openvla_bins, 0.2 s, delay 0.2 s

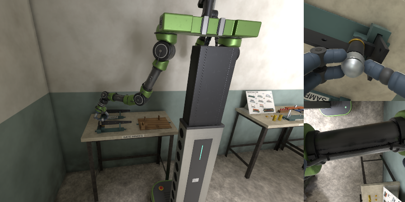R 470 -443 1128, -4 94 35, -18 -35 92, 126, tips 0 -75 146, 12 74 147, -12 74 147. L -444 177 1281, 3 92 38, -90 19 -39, 19, tips 0 18 129, 12 -17 131, -12 -18 131. Base. Camera 1584, 5 -94 -35

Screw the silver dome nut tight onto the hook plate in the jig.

128 128 128 128 128 128 255 128 128 128 128 128 128 128 128 128 128 128 128 127 146 135 45 128 132 129 128 124 129 128 125 129 128 128 128
